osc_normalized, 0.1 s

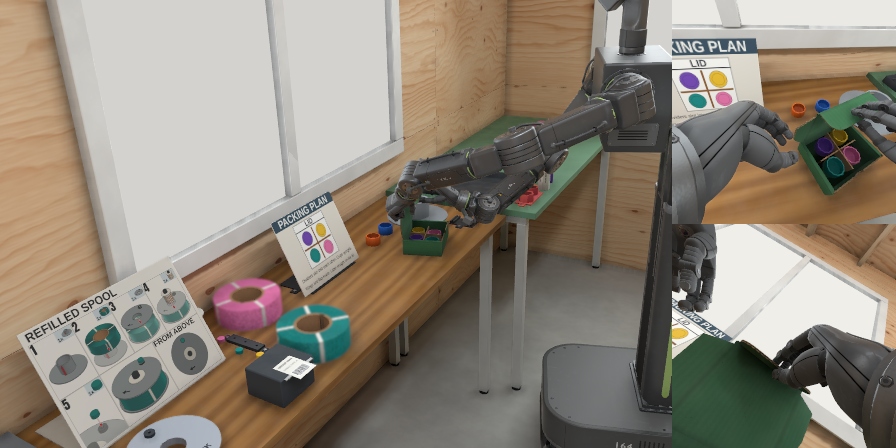R 606 18 155, 95 -1 -32, 32 0 95, 2, tips 13 34 104, 21 48 106, 6 48 107, -8 36 47, -18 35 43. L 617 157 161, -28 -59 -76, -96 16 22, 16, tips 13 -25 104, 20 -54 105, 5 -54 105, -8 -34 55, -18 -33 50. Base. Camera 306 1891 871, 27 -88 -38, -96 -26 -7

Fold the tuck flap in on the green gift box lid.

[0.002, 0.001, 0.024, -0.008, 0.066, 0.009, 0.88, 0.000, 0.000, 0.000, 0.000, 0.000, 0.000, 0.001, 0.009, 0.000, 0.000, 0.000, 0.000, 0.000, 0.000, 0.000, 0.000, 0.000, 0.000, 0.000, 0.000, 0.000, 0.60, 0.000, 0.000, 0.000, 0.000, 0.000, 0.000, 0.000, 0.000, 0.000, 0.000, 0.000, 0.000, 0.000, 0.000, 0.000, 0.000, 0.000, 0.000]
